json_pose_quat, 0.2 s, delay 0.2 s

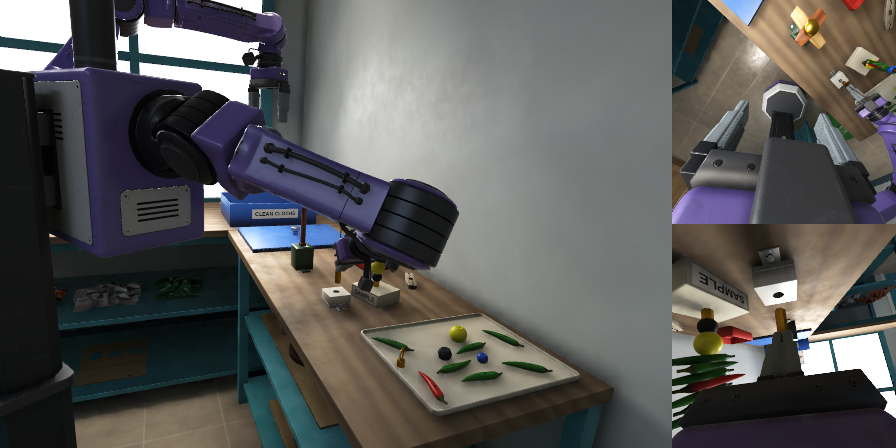R 500 -189 105, 40 68 -61, -86 51 0, 2. L 523 93 443, 0 0 -100, 0 -100 0, 94. Base. Camera -279 -709 426, 80 56 -23, 58 -81 6
{"right": {"position": [0.500, -0.189, 0.105], "rotation": [0.384, -0.445, 0.778, 0.220], "gripper": 0.002}, "left": {"position": [0.523, 0.093, 0.443], "rotation": [0.000, 1.000, 0.000, 0.000], "gripper": 0.094}, "base": [0.000, 0.000, 0.000]}

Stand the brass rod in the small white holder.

{"right": {"position": [0.500, -0.186, 0.101], "rotation": [0.387, -0.444, 0.778, 0.220], "gripper": 0.000}, "left": {"position": [0.523, 0.092, 0.444]}}
